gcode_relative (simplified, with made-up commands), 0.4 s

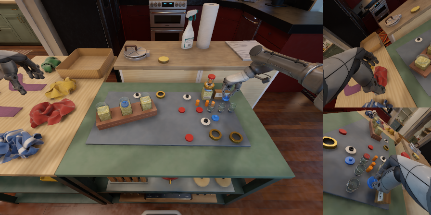R 728 -376 91, 0 0 -100, 17 99 0, 2, tips 16 37 134, 17 63 135, 7 47 71, -11 45 63. L 545 481 306, 0 1 -100, -100 -10 0, 78, tips 11 -4 134, 25 -97 136, 7 -98 135, -11 -98 131. Base. Head 0 46. Camera 136 1 599, 69 0 -72, 0 -100 0

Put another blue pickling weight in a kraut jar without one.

T1 G91 G1 X-2.8 Y21.7 Z30.1 A0.0 B0.0 C0.0 S0.6
